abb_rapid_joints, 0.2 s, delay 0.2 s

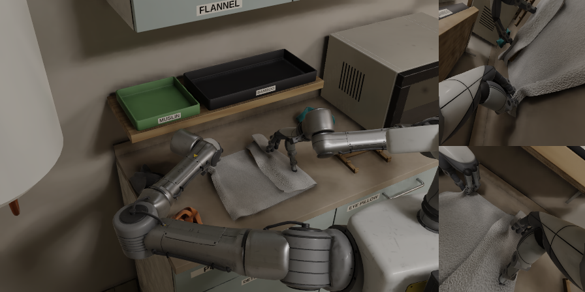R joints 73 32 -72 102 43 -69 73, 681 58 46, 0 10 -100, 95 32 3, 104, tips 9 -10 133, 25 112 135, 6 113 136, -12 113 132. L joints 49 66 -51 103 72 -43 -21, 724 304 29, 35 10 -93, -48 88 -8, 0, tips 18 -46 133, 25 -62 136, 7 -62 137, -11 -53 131. Torso joints 661. Base. Camera -419 521 996, 78 -18 -61, -23 -97 -1
T_ROB_R: MoveAbsJ [72.6,31.8,-72.3,101.7,43.1,-69.2,72.9], vmax, fine, tool0;
T_ROB_R: g_MoveTo 103.7;
T_ROB_R: Set_thumb [8.7,-10.4,132.9];
T_ROB_R: Set_index [24.9,112.3,134.5];
T_ROB_R: Set_middle [6.3,113.0,136.0];
T_ROB_R: Set_ring [-11.7,113.1,131.6];
T_ROB_L: MoveAbsJ [49.2,65.9,-50.7,103.0,72.3,-43.3,-21.2], vmax, fine, tool0;
T_ROB_L: g_MoveTo 0.4;
T_ROB_L: Set_thumb [17.8,-45.5,133.5];
T_ROB_L: Set_index [25.0,-61.9,136.0];
T_ROB_L: Set_middle [6.8,-62.4,137.0];
T_ROB_L: Set_ring [-11.4,-53.5,131.0];
Set_torso [661.1];
Set_base [0.0,0.0,0.0];

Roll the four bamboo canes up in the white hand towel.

T_ROB_R: MoveAbsJ [74.0,32.4,-72.0,101.7,48.1,-64.7,64.3], vmax, fine, tool0;
T_ROB_R: g_MoveTo 103.1;
T_ROB_R: Set_thumb [8.8,-9.7,133.0];
T_ROB_R: Set_index [24.9,113.0,134.7];
T_ROB_R: Set_middle [6.3,113.0,135.0];
T_ROB_R: Set_ring [-11.6,112.5,131.5];
T_ROB_L: g_MoveTo 0.0;
T_ROB_L: Set_thumb [18.9,-60.9,127.0];
T_ROB_L: Set_index [22.9,-49.0,130.9];
T_ROB_L: Set_middle [6.2,-53.0,132.6];
T_ROB_L: Set_ring [-11.5,-53.8,131.0];
